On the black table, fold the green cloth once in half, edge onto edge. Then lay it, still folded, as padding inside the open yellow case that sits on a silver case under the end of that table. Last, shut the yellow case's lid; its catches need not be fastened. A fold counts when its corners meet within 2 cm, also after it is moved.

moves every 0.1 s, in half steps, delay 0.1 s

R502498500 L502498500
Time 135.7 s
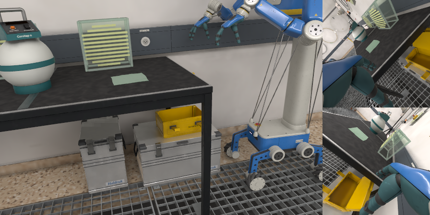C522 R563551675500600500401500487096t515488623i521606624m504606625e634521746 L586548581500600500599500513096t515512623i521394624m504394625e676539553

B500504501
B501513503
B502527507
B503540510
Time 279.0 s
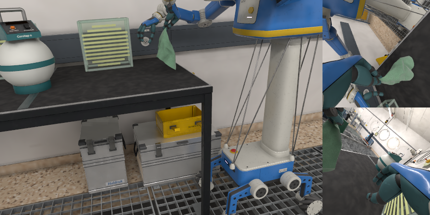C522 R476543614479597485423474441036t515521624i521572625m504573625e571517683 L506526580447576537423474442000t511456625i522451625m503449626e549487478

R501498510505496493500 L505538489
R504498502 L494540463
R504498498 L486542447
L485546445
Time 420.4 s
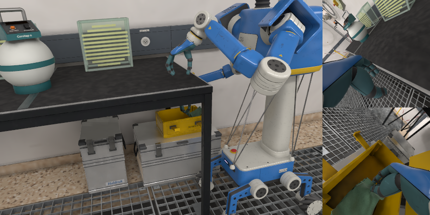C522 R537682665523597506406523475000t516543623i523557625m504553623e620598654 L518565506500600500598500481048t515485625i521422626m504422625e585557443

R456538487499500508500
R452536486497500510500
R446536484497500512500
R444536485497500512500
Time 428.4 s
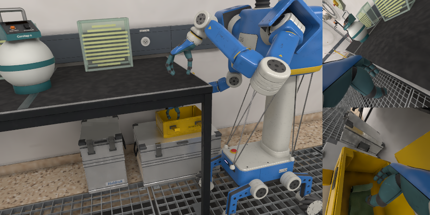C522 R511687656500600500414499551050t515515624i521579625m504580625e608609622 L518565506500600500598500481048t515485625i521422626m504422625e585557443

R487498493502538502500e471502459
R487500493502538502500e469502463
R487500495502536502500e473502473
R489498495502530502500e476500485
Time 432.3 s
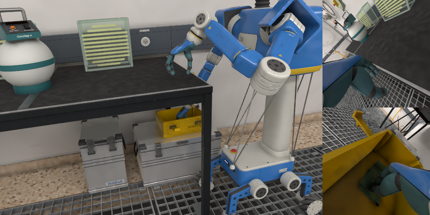C522 R530704662513599503404514475000t515541624i522550626m504550625e588583675 L518565506500600500598500481048t515485625i521422626m504422625e585557443

hold
R502496498m499500500
hold
hold
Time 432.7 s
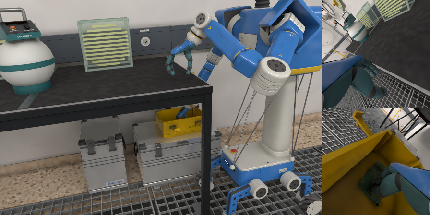C522 R530704662514599503404514475000t514540624i521549625m504549625e589583674 L518565506500600500598500481048t515485625i521422626m504422625e585557443

Ri500501500
Rt500504499
hold
Rt501503499
Rt501503499
hold
R500498500
R502502500
R502504500
R502504500
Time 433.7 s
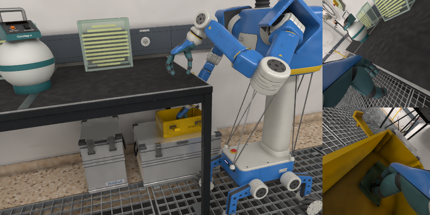C522 R530705662513599503404514475000t514540624i521549625m504549625e588583674 L518565506500600500598500481048t515485625i521422626m504422625e585557443

R502502500t501506498i500499500m500499500
R500500500t502516494i499492496m501496498
R500500498t503524489i498486493m501493496
Rt504525489i498483492m501492496
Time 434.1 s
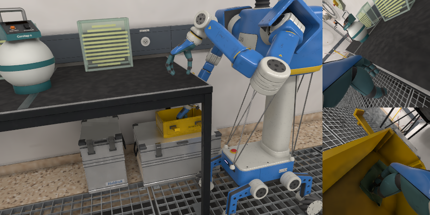C522 R530706662513599503404514475000t514542624i522549625m504549625e587583674 L518565506500600500598500481048t515485625i521422626m504422625e585557443

Rt504524489
Ri498483492
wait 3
R502498500
hold
hold
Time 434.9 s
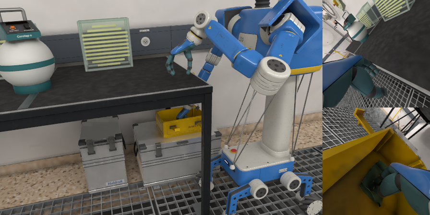C522 R530706662513599503404514475000t513544623i521549625m505549625e587584673 L518565506500600500598500481048t515485625i521422626m504422625e585557443

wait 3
R500498500
hold
hold
R502498500
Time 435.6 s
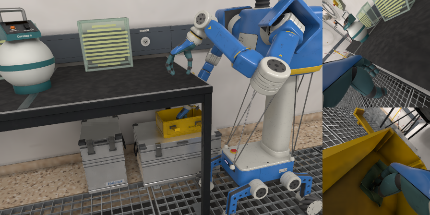C522 R530706662513599503404514475000t513544623i521549625m505549625e586584673 L518565506500600500598500481048t515485625i521422626m504422625e585557443

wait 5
R502498500
R506500499
R508498501
R512498503
R512498503
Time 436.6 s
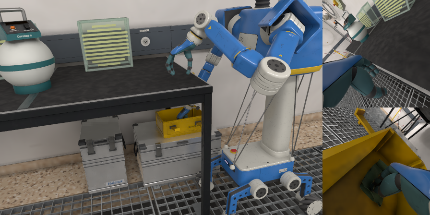C522 R532706662513599503404514475000t513544623i521549625m505549625e587583674 L518565506500600500598500481048t515485625i521422626m504422625e585557443

R512498503
R512498503
R512498503
R508498501
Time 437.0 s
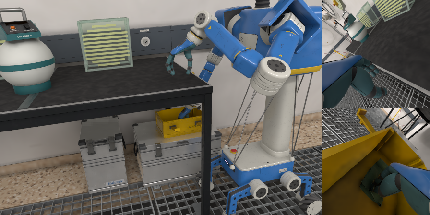C522 R534706663513599503404514475000t513544623i521549625m505549625e589583674 L518565506500600500598500481048t515485625i521422626m504422625e585557443

hold
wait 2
R504498500
R508498501
R512498503
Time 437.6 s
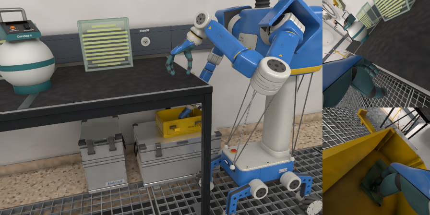C522 R535706663513599503404514475000t513544623i521549625m505549625e590583674 L518565506500600500598500481048t515485625i521422626m504422625e585557443

R517498504
R519498504
R519496506
R519496506
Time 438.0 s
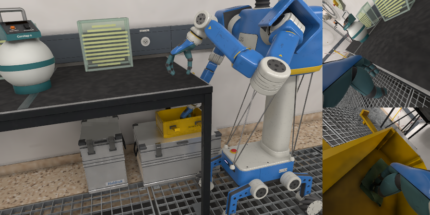C522 R538706664514599503404514475000t513544623i521549625m505549625e593583675 L518565506500600500598500481048t515485625i521422626m504422625e585557443

R519498506
R516498502
R514498502
R512498503
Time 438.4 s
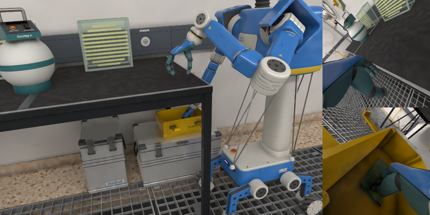C522 R542706665514599503404514475000t513544623i521549625m505549625e595582676 L518565506500600500598500481048t515485625i521422626m504422625e585557443

R508500501
hold
hold
R500488498
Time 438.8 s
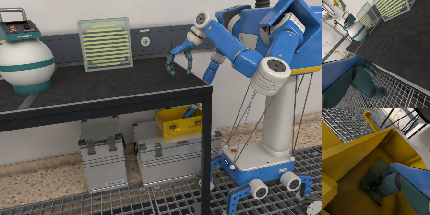C522 R542706665513599503404514475000t513544623i521549625m505549625e596582676 L518565506500600500598500481048t515485625i521422626m504422625e585557443

R498476498
R494468499t504516494i498489495m500496497
R486464498500502500500t502502499i500502500m499503499
R469462496500504500500t502489501i500508499m499510499
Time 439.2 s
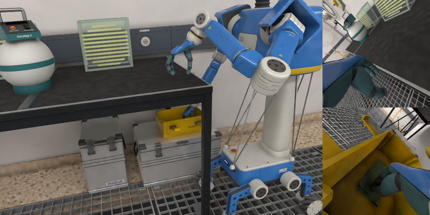C522 R541701665514599503404514475000t513544623i520551626m505550625e601581678 L518565506500600500598500481048t515485625i521422626m504422625e585557443

R451460494502506500500t502493501i501507500m500507501
R435456492502510500500t501482501i500518501m500516501
R424452491502512498500t500493501i500508501m500506501
R427458493501514494500t500484500i500515500m500515500
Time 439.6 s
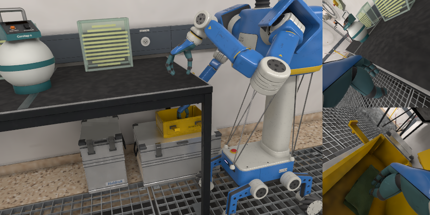C522 R529693663515599503403515482020t515530624i521565626m504564625e601582677 L518565506500600500598500481048t515485625i521422626m504422625e585557443

R433466492501516492500t500496500i500503499m500504500
R451476494501514492500t500487500i500512500m500513500
R465482496501510494500i500508500
R482490500m500507500
